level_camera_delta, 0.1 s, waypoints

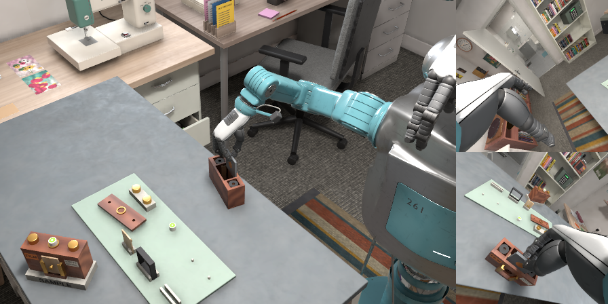R 0 914 1023, 5 100 2, -92 6 -38, 1, tips 15 36 124, 23 51 125, 6 52 125. L 286 434 557, -7 99 -8, 67 11 74, 96, tips 15 12 123, 21 -106 124, 4 -106 125. Base. Camera 1048, 0 66 75, 100 1 0

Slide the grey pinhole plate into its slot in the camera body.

R500515500500500500499t502515495i499492497m499493497 L501500500501500499500 B501500499
